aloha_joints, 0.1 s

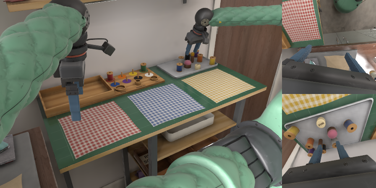R joints 112 53 -104 110 -93 78 -121, 793 -258 94, 35 0 -94, 2 100 1, 45. L joints 36 120 -7 135 126 -95 104, 378 469 253, 3 7 -100, -94 34 0, 110. Torso joints 513. Base. Camera -142 564 574, 75 -40 -52, -49 -87 -4
[0.632, 2.101, -0.114, 2.352, 2.197, -1.659, 1.823, 1.00, 1.963, 0.920, -1.817, 1.923, -1.631, 1.359, -2.110, 0.41, 0.513, 0.000, 0.000, 0.000]

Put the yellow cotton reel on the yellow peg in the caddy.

[0.631, 2.101, -0.113, 2.351, 2.196, -1.660, 1.823, 1.00, 1.966, 1.008, -1.811, 1.950, -1.632, 1.377, -2.182, 0.41, 0.513, 0.000, 0.000, 0.000]
